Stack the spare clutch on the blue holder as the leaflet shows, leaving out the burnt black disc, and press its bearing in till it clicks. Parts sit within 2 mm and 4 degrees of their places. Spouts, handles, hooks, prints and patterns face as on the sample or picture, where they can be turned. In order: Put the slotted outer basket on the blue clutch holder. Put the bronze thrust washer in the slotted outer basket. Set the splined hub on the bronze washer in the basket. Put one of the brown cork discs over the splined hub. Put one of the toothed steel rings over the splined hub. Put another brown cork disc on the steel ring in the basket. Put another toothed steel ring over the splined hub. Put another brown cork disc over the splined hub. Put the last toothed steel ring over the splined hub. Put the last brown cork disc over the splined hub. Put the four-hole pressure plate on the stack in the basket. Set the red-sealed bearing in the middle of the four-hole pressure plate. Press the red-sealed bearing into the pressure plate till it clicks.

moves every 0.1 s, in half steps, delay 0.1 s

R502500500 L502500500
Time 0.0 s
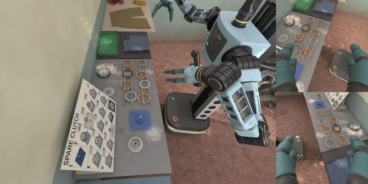C554 R547598486476564427403490523112t519434631i519566631m481566631r481434631e616614533 L552599353476566572594496535112t519566631i519434631m481434631r481566631e615616289

B502500504
B506502515
B512504529
B519506543
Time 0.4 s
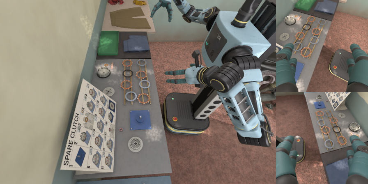C554 R543598483478564426403490520112t519434631i519566631m481566631r481434631e613614533 L553599351474566571593496538112t519566631i519434631m481434631r481566631e616616289

B524507555
B527509564
R501498498 B529510569
B530511572
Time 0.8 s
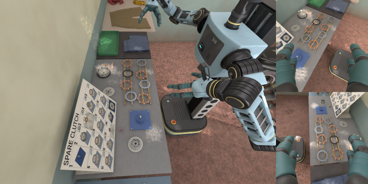C554 R521598462491564424401490503112t519434631i519566631m481566631r481434631e584614524 L553599333462566565585496553112t519566631i519434631m481434631r481566631e626616284

B530511572
B529510568
B526508561
B521506551
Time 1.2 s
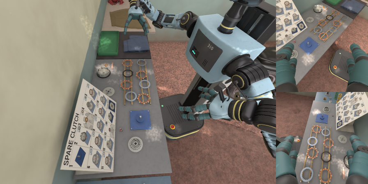C554 R499598430508564424402490482112t519434631i519566631m481566631r481434631e547614505 L558600311449566556571496570112t519566631i519434631m481434631r481566631e640616279

B516505539
B511504525
B505502511
hold
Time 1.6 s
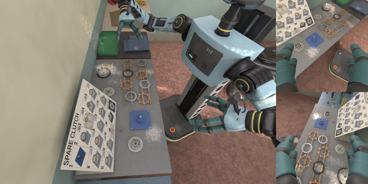C554 R492598414516564425405490472112t519434631i519566631m481566631r481434631e529614491 L563599302444566550564496577112t519566631i519434631m481434631r481566631e649616278

hold
hold
hold
hold
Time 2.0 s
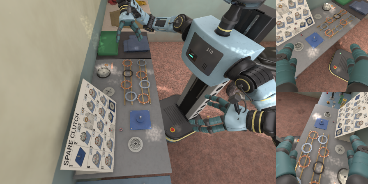C554 R492597415516564425405490472112t519434631i519566631m481566631r481434631e528614490 L563599302444566550564496577112t519566631i519434631m481434631r481566631e649616278

hold
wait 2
L500500500
L496502502
L489504503501498499500e488500495
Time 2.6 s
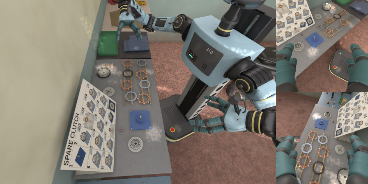C554 R492598415516564425405490472112t519434631i519566631m481566631r481434631e528614490 L563599302444566550564496577112t519566631i519434631m481434631r481566631e649616278

L482504505503498497500e481502491
L475506507504498496500e475500488
L469510507504496493500e471498487
L462514509502494491500e465496485
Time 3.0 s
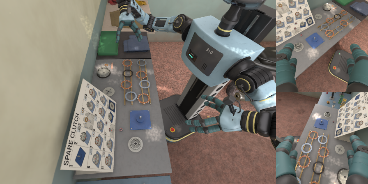C554 R492598414516564425405490472112t519434631i519566631m481566631r481434631e528614490 L559600303444566551563494577112t519566631i519434631m481434631r481566631e646616277

L457516512501494490500e461494483
L451520512501492490500e458494484
L447522514499490489500e454488482
L445528512497488486500e452482481
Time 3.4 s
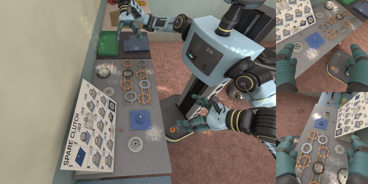C554 R492598414515564425405490472112t519434631i519566631m481566631r481434631e528614490 L551603304447569550560489579112t519566631i519434631m481434631r481566631e639614274

L445530510494486483500e452478481
L446534505491484483500e454470482
L448538498488480484500e458464484
L450542490485476484500e465460485
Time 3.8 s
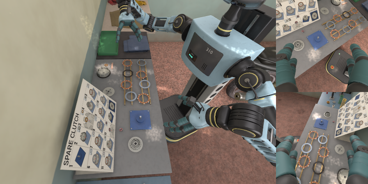C554 R492598414515564425405490472112t519434631i519566631m481566631r481434631e528614490 L541609306451575543552485584112t519566631i519434631m481434631r481566631e631610270

L455544481482474484500e470454486
L463544469480472487500e481454488
L468544458478468488500e484454491
L473544446477466490500e491454492
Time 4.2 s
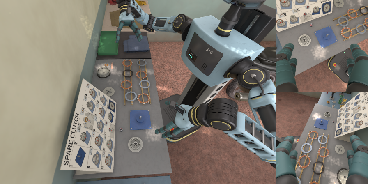C554 R492598414516564425405490472112t519434631i519566631m481566631r481434631e528614490 L532618303454584528537490592112t519566631i519434631m481434631r481566631e625603268

L480542436477464490500e488454495
L490538428476464491500e496456496
L496532424477464493500e503462497
Re500498500 L501528422477466495500e506464500
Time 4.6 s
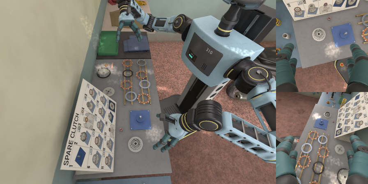C554 R492598415516564425405490472112t519434631i519566631m481566631r481434631e528614490 L528626291456590506516501599112t519566631i519434631m481434631r481566631e623595267

Re500500500 L506526422480468498500e508468500
Re499502499 L511522426483470498500e510474501
L514518431484472499500e511478502
L514514437484476499500e509482502
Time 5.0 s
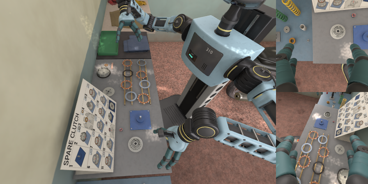C554 R492598415516564425405490472112t519434631i519566631m481566631r481434631e528614490 L528631277459590486496513599112t519566631i519434631m481434631r481566631e625589266

L513510447487480499500e507486501
L514508458490484499500e507490501
L511506470494488500500e504492501
L509504478496492502500e504496501
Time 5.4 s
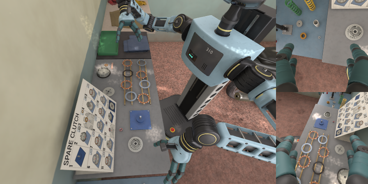C554 R492598414516564425405490472112t519434631i519566631m481566631r481434631e528614490 L531633266462589474483521596112t519566631i519434631m481434631r481566631e627586267

L505500488497496500500e500498500
Le497498500
hold
hold
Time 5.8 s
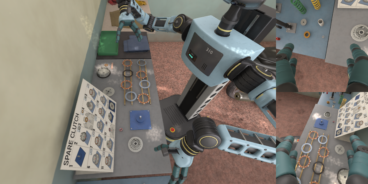C554 R492598414516564425405490472112t519434631i519566631m481566631r481434631e528614490 L532634263463588471479523595112t519566631i519434631m481434631r481566631e627585267

hold
hold
hold
L504498501
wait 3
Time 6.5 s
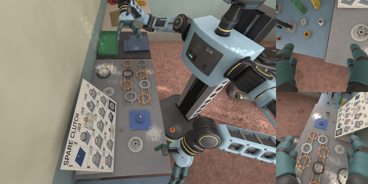C554 R492598414516564425405490472112t519434631i519566631m481566631r481434631e528614490 L532634263463588471479523595112t519566631i519434631m481434631r481566631e628585267

R501500501501502499500t500501500i500499500m500499500r500501500
R496506502505510491500t500505500i500495500m500495500r500505500
R490512505510522480500
R483518506516538468500t500504500i500496500m500496500r500504500
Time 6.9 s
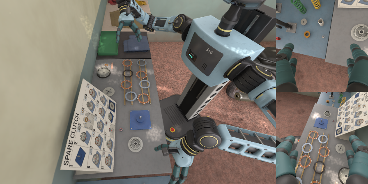C554 R491598415515565426403494475109t519437631i519563631m481563631r481437631e528613490 L532633263463588471479523595112t519566631i519434631m481434631r481566631e628585267

R478524507521548459500t500501500i500499500m500499500r500501500
R475528507522556455500t500509502i500486503m500486503r500514503
R473528508522560455500t500502500i500498500m500498500r500502500
R473530508522564455500t500509501i500486502m500486502r500514502
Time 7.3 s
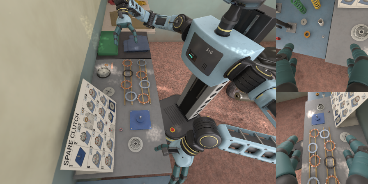C554 R486603416510571430402520506095t519444632i519555633m481555633r481445633e529609493 L532633263463588471479523595112t519566631i519434631m481434631r481566631e628585267

R473530508521564457500t500497499i500504499m500504499r500496499
R473530508519566458500i500505498m500505498r500495498
R473530508518566460500
R473530508517568461500
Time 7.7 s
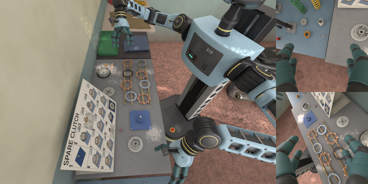C554 R481609417504577437422542547097t519442632i519556632m481556632r481444632e530604495 L532633263463588471479523595112t519566631i519434631m481434631r481566631e628585267

R475530507515570462500
R475530507513572465500
R475530507513572465500
R473530508510572468500
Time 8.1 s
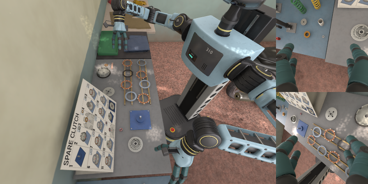C554 R476615419497583444462551577101t519442631i519558631m481558631r481442631e529602495 L532634263463588471479523595112t519566631i519434631m481434631r481566631e628585267

R472530507508574467500
R472532507506574470500
R475532507507576471500
R475532507504576474500
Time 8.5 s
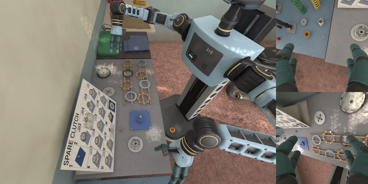C554 R470621420490587451511549586101t519442631i519558631m481558631r481442631e528602494 L532633263463588471479523595112t519566631i519434631m481434631r481566631e628585267

R475530507503576476500
R473532508502576477500
R473532508500578479500
R472534507499578480500
